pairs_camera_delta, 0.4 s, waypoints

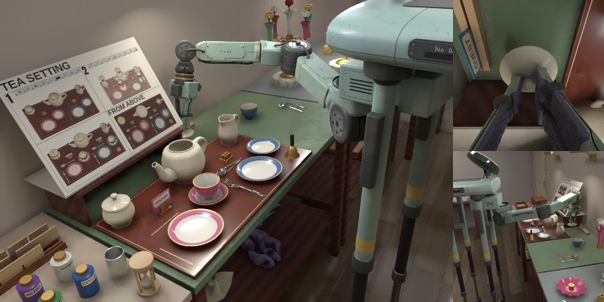R -155 -95 1335, -9 96 25, 82 21 -53, 16. Base. Camera 643, -9 -87 -49

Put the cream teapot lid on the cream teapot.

position x=+64 y=-60 z=-37 rotation rx=-0.3 ry=-3.0 rz=-1.5 grip=-7 | base forward=+0 left=+0 turn_left=+0.0
